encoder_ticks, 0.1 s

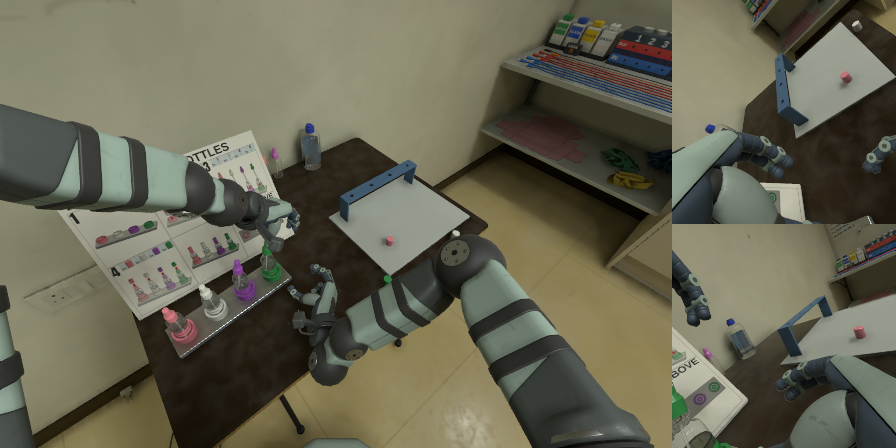R joints 84 -1 47 103 16 94 49, 489 74 74, 66 71 -25, 73 -68 0, 56, tips 12 5 104, 20 73 105, 5 74 105, -8 34 55. L joints 144 10 17 113 3 2 -26, 527 110 183, 1 0 -100, -89 46 -1, 52, tips 13 -7 105, 20 -72 105, 5 -72 105, -9 -34 55. Torso joints 665. Base. Head 0 48. Camera 133 1 660, 67 0 -75, 0 -100 0
3008,2034,2585,3225,2232,3121,2603,56,12,5,104,20,73,105,5,74,105,-8,34,55,3682,2161,2239,3331,2088,2069,1755,52,13,-7,105,20,-72,105,5,-72,105,-9,-34,55,665,0,0,2048,2048,2594

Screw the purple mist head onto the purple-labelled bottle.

3006,2026,2588,3221,2233,3119,2599,56,13,4,104,20,74,105,5,75,105,-8,33,55,3688,2169,2232,3341,2090,2074,1757,53,13,-7,105,21,-72,105,5,-72,105,-9,-34,55,665,0,0,2048,2048,2594
